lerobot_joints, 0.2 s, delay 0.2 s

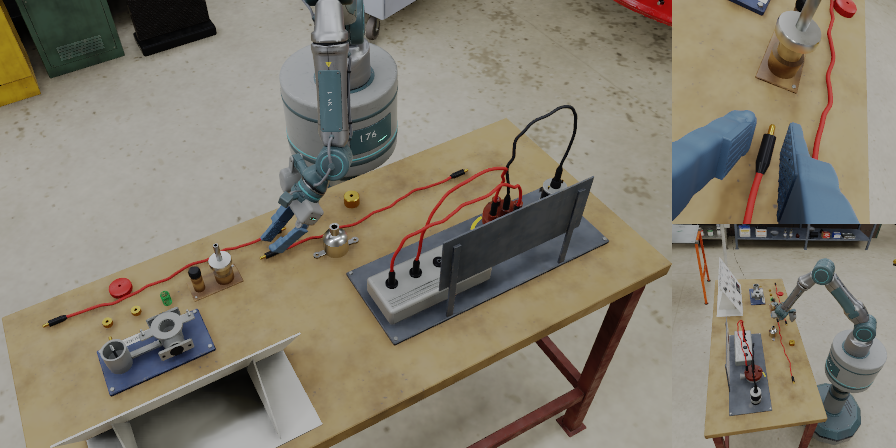R joints 36 42 113 -85 40 -47, 397 -464 57, -15 -69 -71, -99 10 12, 25. Torso joints 195. Base. Camera 1378 -853 1212, -59 34 -73, 56 83 -6
{"j1.pos": 36.0, "j2.pos": 41.9, "j3.pos": 112.6, "j4.pos": -85.4, "j5.pos": 40.3, "j6.pos": -46.7, "grip.pos": 28, "t1.pos": 195.1, "forward.pos": 0.0, "left.pos": 0.0, "turn_left.pos": 0.0}

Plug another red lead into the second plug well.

{"j1.pos": 35.9, "j2.pos": 42.2, "j3.pos": 113.9, "j4.pos": -89.2, "j5.pos": 39.7, "j6.pos": -41.4, "grip.pos": 28, "t1.pos": 195.1, "forward.pos": 0.0, "left.pos": -0.1, "turn_left.pos": 0.0}
